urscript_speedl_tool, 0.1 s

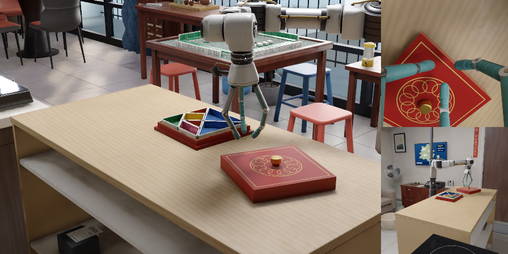R 142 554 1444, 6 100 5, 84 -7 54, 36, tips 0 -24 200, 21 12 199, -21 12 199. Base. Camera 652, 0 35 94, 100 1 0

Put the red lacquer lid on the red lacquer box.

speedl(in_tool([-0.239, 0.042, 0.012, 0.15, 0.00, -0.03]), a=5)
rq_move(202)
set_thumb([0.000, 0.000, 0.000])
set_index([0.000, 0.000, 0.000])
set_middle([0.000, 0.000, 0.000])
set_base([0.000, 0.000, 0.00])
